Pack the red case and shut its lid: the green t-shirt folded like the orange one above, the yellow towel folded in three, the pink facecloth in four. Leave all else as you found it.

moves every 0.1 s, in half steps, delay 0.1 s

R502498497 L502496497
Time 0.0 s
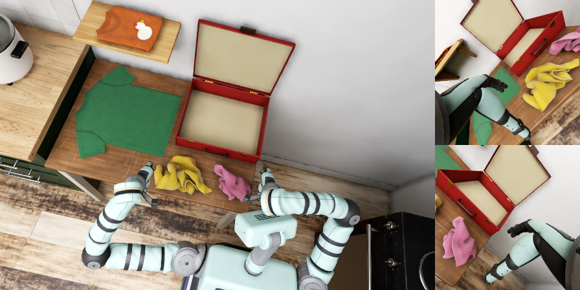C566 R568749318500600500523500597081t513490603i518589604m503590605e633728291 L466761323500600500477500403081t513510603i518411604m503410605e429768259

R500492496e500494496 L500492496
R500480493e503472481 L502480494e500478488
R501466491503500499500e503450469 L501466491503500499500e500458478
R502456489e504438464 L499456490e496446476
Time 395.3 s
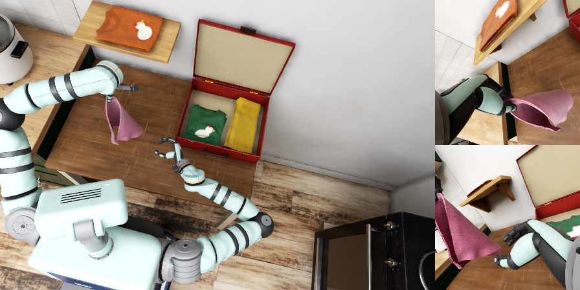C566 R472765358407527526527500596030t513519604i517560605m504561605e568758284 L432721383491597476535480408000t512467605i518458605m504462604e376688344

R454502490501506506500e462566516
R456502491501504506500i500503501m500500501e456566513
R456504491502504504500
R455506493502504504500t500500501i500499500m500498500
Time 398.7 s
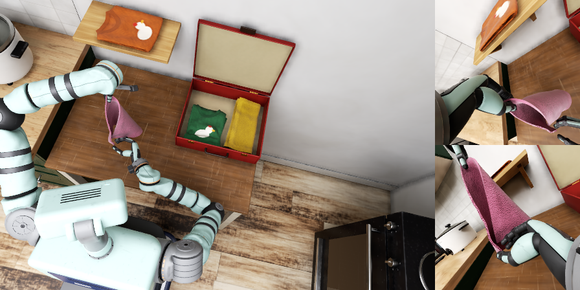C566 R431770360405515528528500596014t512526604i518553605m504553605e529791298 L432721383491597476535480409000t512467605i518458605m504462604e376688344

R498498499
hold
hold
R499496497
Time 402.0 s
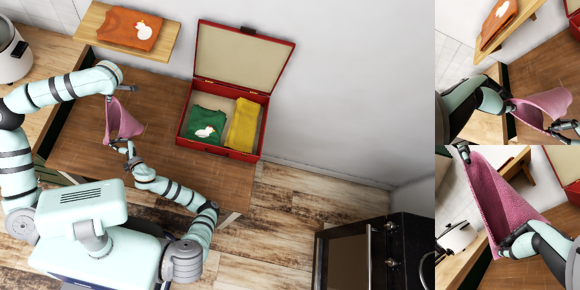C566 R427770362405515528528501596000t512532606i518543606m504540605e524792300 L432721383491597476535480409000t512467605i518458605m504462604e376688344

hold
hold
hold
hold
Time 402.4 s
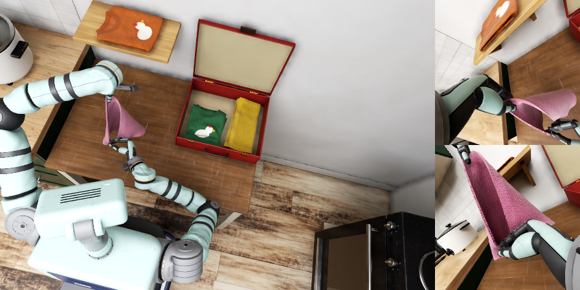C566 R427770362405515528528501596000t512532606i518543606m504540605e524792300 L432721383491597476535480409000t512467605i518458605m504462604e376688344

hold
hold
hold
hold
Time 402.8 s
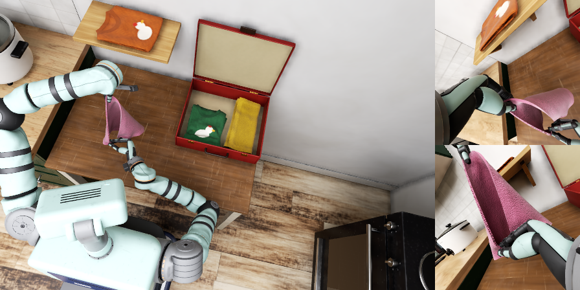C566 R427770362405515528528501596000t512532606i518543606m504540605e524792300 L432721383491597476535480409000t512467605i518458605m504462604e376688344

R508488495498498492500 L501498498
R516478494496498483500 L500498500499500497500e503498499
R519474493497498482500e529454533 L500498500e499496497
R519472493497498482500e527452532 L500498500501500498500
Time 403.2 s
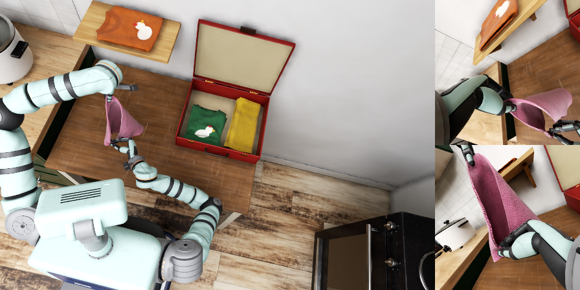C566 R429767361406523527527500596000t512532606i518543606m504540605e527789303 L432721383492597475535480409000t512467605i518458605m504462604e376688344

R519472493496498481500 L500500500501500498500
R518472495496498481500 L500500500501500498500
R516472494495498482500 L499500502501500498500
R518472495495498482500 L499500502501500498500
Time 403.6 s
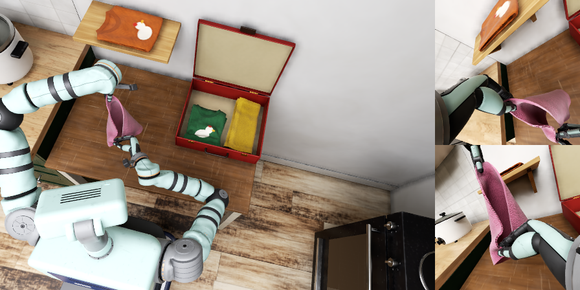C566 R434762360410536524526499597000t512532606i518543606m504540605e532779309 L432722384493597476535480409000t512467605i518458605m504462604e375688344

R516472494496496481500 L500500500501500498500
R515472495496498481500 L500500500501500498500
R515472495495498482500 L500500500502500497500
R516474494496498481500 L499502502
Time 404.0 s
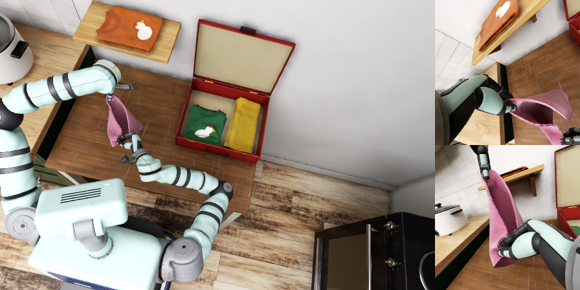C566 R438757359417551521524500597000t512532606i519543606m504540605e535766316 L432723385495597477535480408000t512467605i518458605m504462604e374689344

R514474492497498482500 L497502501499500497500
R515472495497496482500e511442516 L499500502
R514470497496496481500 L499500502501500498500
R514470497496496481500 L499502502502500497500
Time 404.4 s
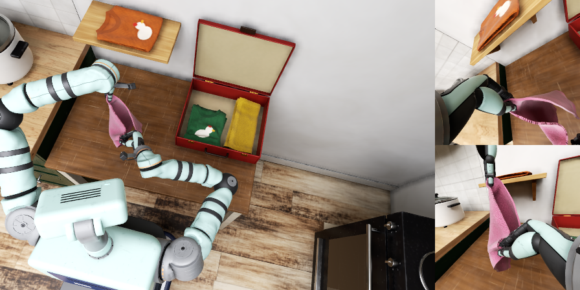C566 R441752358423562518522499598000t512532606i519543606m504539605e537757319 L432724386496597477534479408000t512467605i518458605m504462604e374690345

R515472495497496482500 L499502502
R514472497496498483500 L499502502501502498500
R514470497496496483500 L499502502501502498500
R514472497496496481500 L499504502502502497500
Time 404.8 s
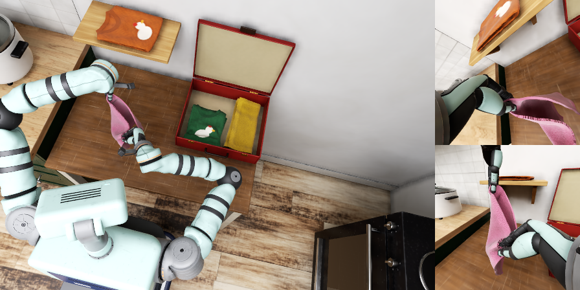C566 R444747358432572514520499598000t512532606i519543606m504539605e538745321 L431725387498597478533480408000t512467605i518458605m504462604e372692346

R513472499496496481500 L501504503
R513472499497496482500 L499502502501502498500
R514472500497496482500 L499502502501502498500
R513472499497496482500 L499504502
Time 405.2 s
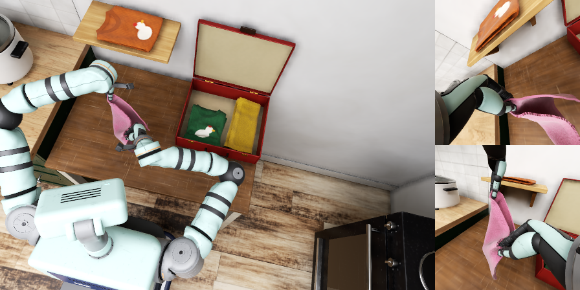C566 R448741358444582510516499599000t512532606i519543606m504539605e538731322 L431727388499598479531480407000t512467605i518458605m504462604e371694346

R511474498497496482500 L499506502500500496500
R512476500497498482500 L501506503500502496500
R510476499497496482500 L501504503502502497500
R510476499497494482500 L501504503
